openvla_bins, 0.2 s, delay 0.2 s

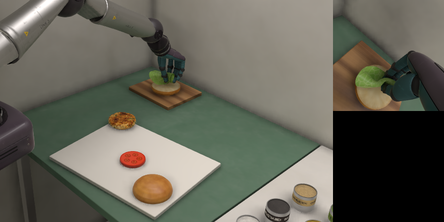R 4 -115 1691, -4 87 49, 63 -36 69, 0, tips 15 38 125, 21 54 126, 4 53 125, -12 48 122, -27 50 110. Base. Camera 1653, 4 -87 -49

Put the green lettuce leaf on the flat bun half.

128 128 128 128 128 128 48 128 125 128 128 130 128 128 131 127 129 131 127 128 133 128 128 128 128
